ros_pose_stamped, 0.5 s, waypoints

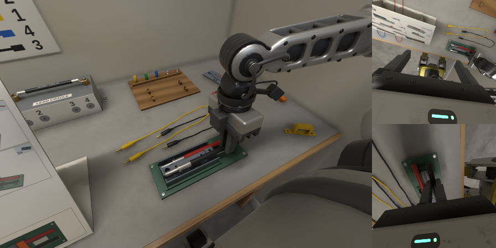R 253 -240 55, -12 1 -99, -99 6 12, 11. L 335 70 394, 0 0 -100, 0 -100 0, 110. Base. Head -30 47. Camera 109 -40 375, 59 -34 -73, -50 -86 0
right_pose: {position: {x: 0.2533, y: -0.2400, z: 0.0549}, orientation: {x: 0.683, y: -0.728, z: -0.044, w: 0.039}}
right_gripper: {position: 0.0108}
left_pose: {position: {x: 0.3347, y: 0.0695, z: 0.3940}, orientation: {x: 1.000, y: 0.001, z: 0.000, w: 0.001}}
left_gripper: {position: 0.1100}
base: {forward: 0.0000, left: 0.0000, turn_left: 0.000}
head: {pan: -0.528, tilt: 0.822}

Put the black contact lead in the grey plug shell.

right_pose: {position: {x: 0.2539, y: -0.2394, z: 0.0498}, orientation: {x: 0.684, y: -0.727, z: -0.045, w: 0.038}}
right_gripper: {position: 0.0001}
left_pose: {position: {x: 0.3345, y: 0.0698, z: 0.3940}, orientation: {x: 1.000, y: 0.001, z: 0.001, w: 0.001}}
head: {pan: -0.528, tilt: 0.821}
